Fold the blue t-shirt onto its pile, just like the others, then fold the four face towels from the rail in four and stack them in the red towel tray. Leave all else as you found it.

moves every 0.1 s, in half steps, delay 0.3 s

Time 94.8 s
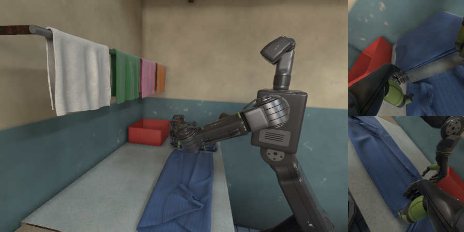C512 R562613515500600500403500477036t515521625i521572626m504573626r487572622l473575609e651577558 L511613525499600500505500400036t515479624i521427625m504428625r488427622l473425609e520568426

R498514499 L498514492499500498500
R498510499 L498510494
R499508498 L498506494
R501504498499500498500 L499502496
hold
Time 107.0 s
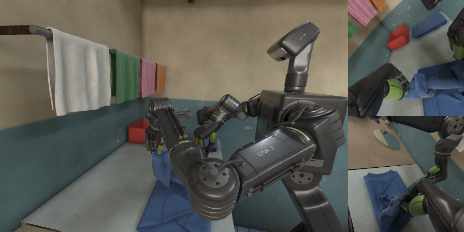C512 R532577408500600501408501462000t515541623i522550625m508550626r487547622l473549610e546553488 L487577412500600503521503402000t513460624i516444625m501447626r487452622l472451610e521556322

R494526456498488501500e495512474 L499526467511510501500
R495526458499488502500e497516472 L498526468511510501500
R495528460499488502500 L498528468511510501500
R495528460498488501500 L498528469511508503500
R495530460498488501500 L500530469511508501500m504513494
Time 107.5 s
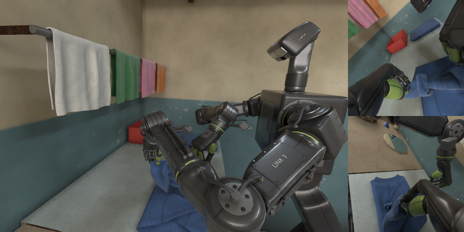C512 R530584395500600501412501452000t515541623i522550625m508549626r487547622l473549610e544554481 L486584403499599513512513402000t516460625i523444626m501447626r487452622l472451610e528560313

R497530459498488501500 L499530465511508501500t504463480
R497530459498488501500 L499534465511510501500
R500534461500488500500 L498536468508510500500m501514493
R498536463500490500500 L498536469508508500500
R499536465498490501500 L498536469510508499500
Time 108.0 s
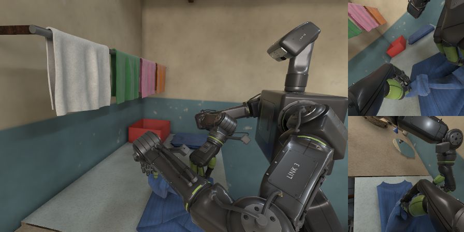C512 R528593383500600500418500443000t515541623i522549625m508549626r487547622l473549610e543557473 L485593394499597524503524403000t517460625i523444626m504447627r487452622l472451610e536564306

R499538467499488502500 L498538469510510499500t504462480
R500540469501488502500e508524475 L499538471510510499500
R500540471500490500500e514536476 L500538475510508499500
R502538475498490501500e513532480 L499536480510506499500
R501536481498492501500 L497532482510506499500
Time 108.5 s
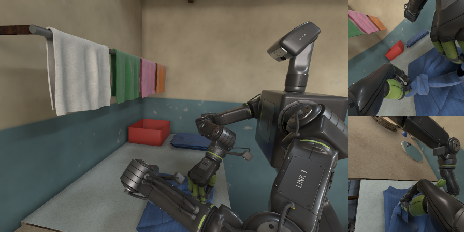C512 R527603373500600500425500434000t515541623i522549625m508549626r487547622l473549610e544562466 L484603385502594533495533406000t517460625i524444626m501448626r487453622l472451610e540569305

R501528487500494500500 L499524488508504500500
R502520491500494500500 L500518494506504500500
hold
L502500499
R502498501
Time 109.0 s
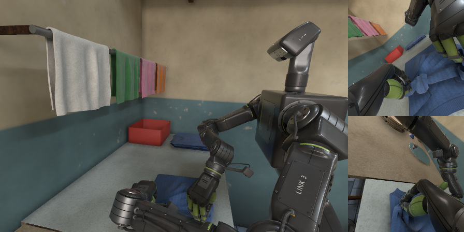C512 R527613367500600501430501429000t515541623i522549625m508549626r487547622l473549610e546567462 L483612381505591541490542410000t517460625i524444626m501448627r487453622l472451610e541573307

hold
hold
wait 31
R501498502499500502500t504531484i497479490l499500500 L502498499494500502500t503464481i496521491l500499500
R500500500t503519491i498491495m497497496r499508501l499505500 L502498499486500502500t501477489i497511495m503505496r499493501l498493501
R502500499497498503500t501495499i499511500m497513499r499521502l498519501 L502498499484500502500t499503498i498494499m502489499r499480502l498481501
